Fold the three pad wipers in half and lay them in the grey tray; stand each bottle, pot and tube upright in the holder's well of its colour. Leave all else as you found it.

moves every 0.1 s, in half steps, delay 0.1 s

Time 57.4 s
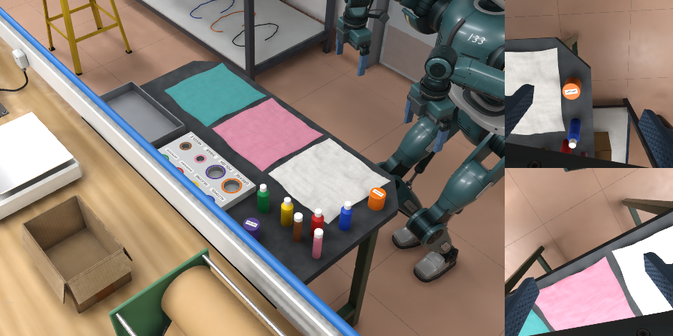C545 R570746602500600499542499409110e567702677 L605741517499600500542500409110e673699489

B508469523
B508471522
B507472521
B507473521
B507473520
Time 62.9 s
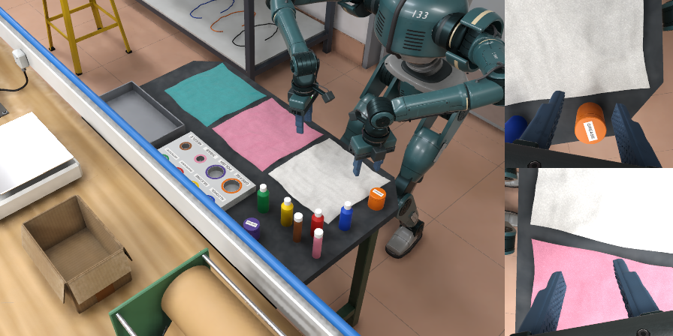C545 R537783573505600496452499412051e523717649 L576782525497600506594501533050e650711528

R499532467498530499500 L484534488502472501500
R499532467500528500500 L484534488503470500500
R499528470500526500500 L485530490501474498500
R498524475498522499500 L487526491500478500500
R497516482498516499500 L491520492500484500500
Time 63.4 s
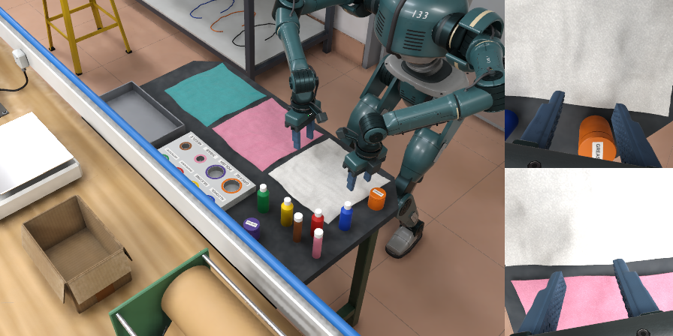C545 R537791565506600495430500429051e527723641 L572791521496600507582500557050e645716528

R500512487500512500500 L494514495500488500500
R501506493 L495506496e493498502
R500502497500502500500 L498502499e496494502
hold
R500500500
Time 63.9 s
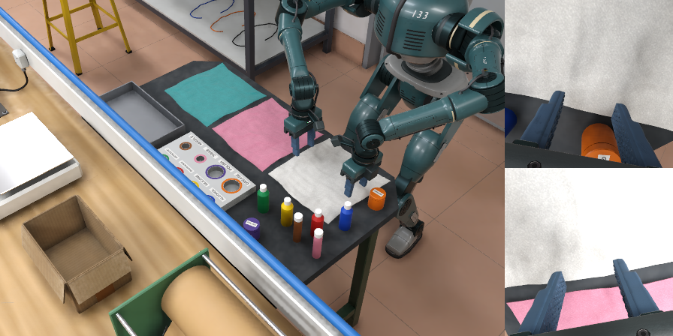C545 R536794561505600494424500436051e529725639 L570794520495600506577500564050e643717528

R500502500 L501502498
R496510499 L503510497502500501500
R494518498 L503518497
R497526497498500499500 L503526497
R498528499 L500528500
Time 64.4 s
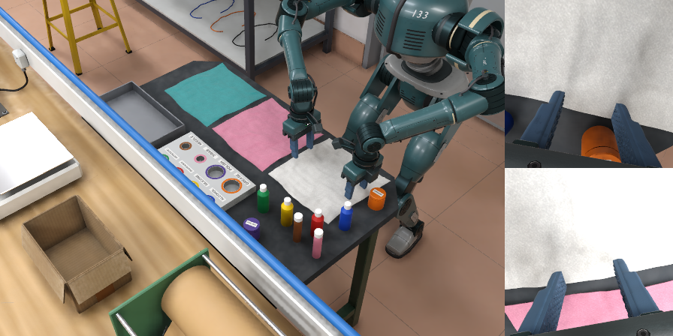C545 R536797561506600494424500435051e529726638 L571796520494600507577500564050e643718528

R499524502 L500524500
R500520500 L502520501
R500516500 L502516501
R500510500 L500512500
R500506500
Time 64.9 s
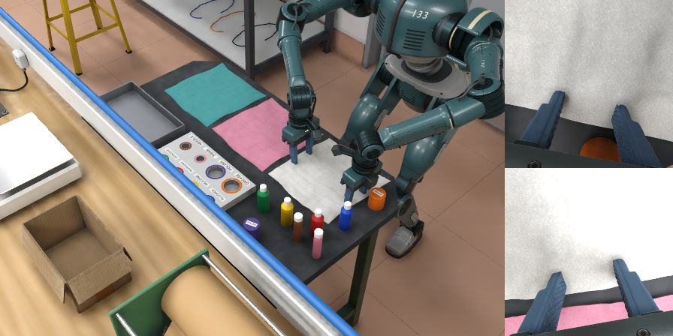C545 R536802561506600493424500436051e529730638 L571802520494600507577500564050e642721528

hold
R501502498500500500497
R500502500500500500490
hold
R500502500500500500509
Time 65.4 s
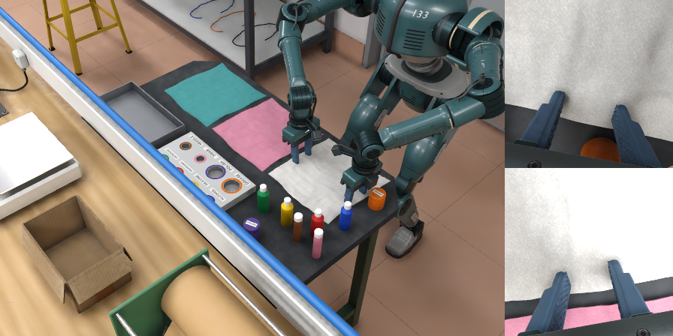C545 R536803561506600493424500435041e529730638 L571802520494600507577500564050e642721528

hold
hold
hold
hold
hold
R498502499500500500492
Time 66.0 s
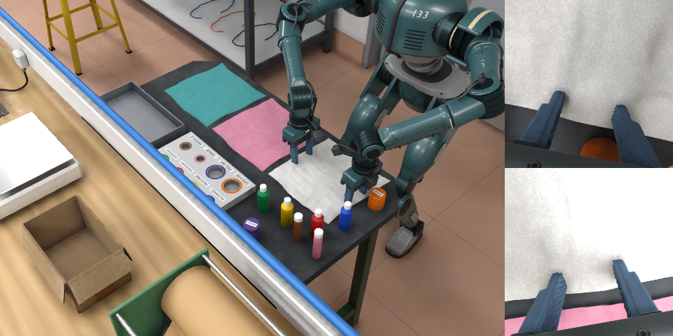C545 R536803561506600493424500435049e529730638 L571802520494600507577500564050e642721528

R498504499500500500490 L500506500500500500494
R500504500501500498490
hold
L502504501501500498497
R500504500500500500497
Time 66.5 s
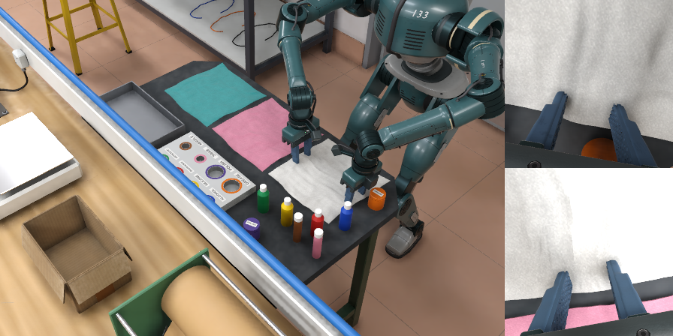C545 R535803561506600493424500436037e530730638 L571802519494600506577501564042e642721528

hold
hold
R502504501500500500497 L502506501501500498496
hold
hold
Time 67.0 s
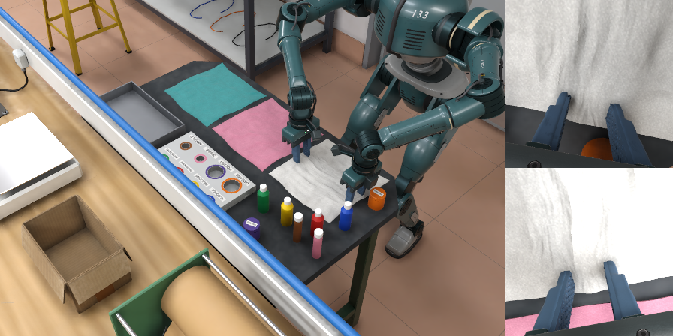C545 R535803561505600492423499436032e529730638 L570802519494600507576500564038e642721528

R500504500501500498497 L502504501500500500494
hold
L503506500501500498497
hold
hold
